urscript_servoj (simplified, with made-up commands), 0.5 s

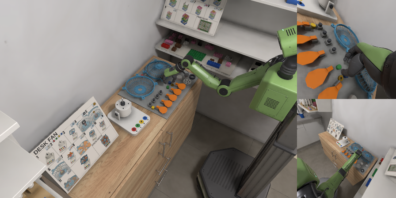R joints 39 -11 76 -80 -28, 666 -43 870, 6 -12 -99, 87 49 -1, 29, tips 15 24 124, 24 68 125, 6 69 125, -10 41 66. Torso joints 665. Base. Camera 111 1047 2041, 37 -56 -74, -83 -56 1
servoj([0.6847, -0.2003, 1.3332, -1.3943, -0.4869])
rq_move(177)
set_thumb([0.015, 0.024, 0.124])
set_index([0.024, 0.068, 0.125])
set_middle([0.006, 0.069, 0.125])
set_ring([-0.010, 0.041, 0.066])
set_torso([0.665])
set_base([0.000, 0.000, 0.0000])

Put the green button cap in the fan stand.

servoj([0.6859, -0.1998, 1.3099, -1.3649, -0.4866])
rq_move(178)
set_thumb([0.015, 0.025, 0.124])
set_index([0.023, 0.069, 0.125])
set_ring([-0.010, 0.040, 0.066])
set_base([0.000, 0.000, -0.0002])
